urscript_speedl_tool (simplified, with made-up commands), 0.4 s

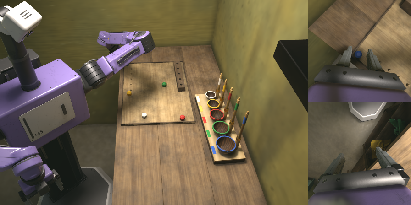R -369 876 443, 0 100 0, 73 0 68, 94. L -175 989 1404, 48 82 31, 54 0 -84, 46. Base. Camera 1058, 0 70 71, 100 0 0

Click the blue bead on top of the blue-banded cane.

right: speedl(in_tool([0.000, 0.000, 0.000, 0.00, 0.00, 0.00]), a=5)
right: rq_move(0)
left: speedl(in_tool([-0.042, 0.000, 0.060, 0.00, 0.00, 0.00]), a=5)
left: rq_move(131)
set_base([0.000, 0.000, 0.000])
